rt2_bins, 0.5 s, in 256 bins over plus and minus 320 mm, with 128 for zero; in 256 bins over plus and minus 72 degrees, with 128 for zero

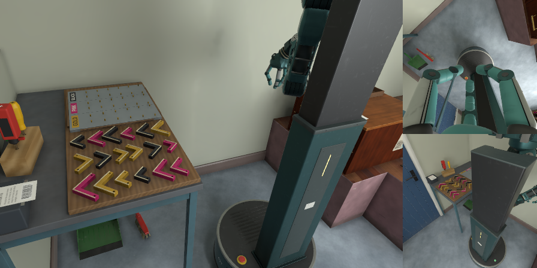R 369 -139 961, 0 0 -100, -87 -49 0, 30, tips 0 -24 152, 20 12 153, -20 12 153. Base. Camera -688 744 1487, 76 -35 -55, -38 -92 6

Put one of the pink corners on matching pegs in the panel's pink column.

0 128 128 128 128 128 128 202 128 128 128 128 128 128 128 128 128 168 132 150
